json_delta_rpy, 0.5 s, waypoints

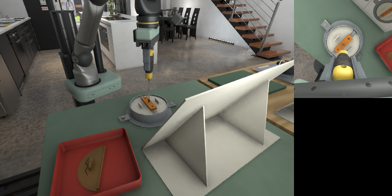R 603 16 202, 0 1 -100, 53 -85 -1, 33. Base. Camera 981 -338 388, -63 57 -52, 68 74 -1

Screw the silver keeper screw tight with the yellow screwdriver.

{"arm": {"position": {"x": 0.1, "y": 0.7, "z": -3.0}, "rotation": {"roll": -0.4, "pitch": -0.1, "yaw": -23.8}, "grip": 0.21}}
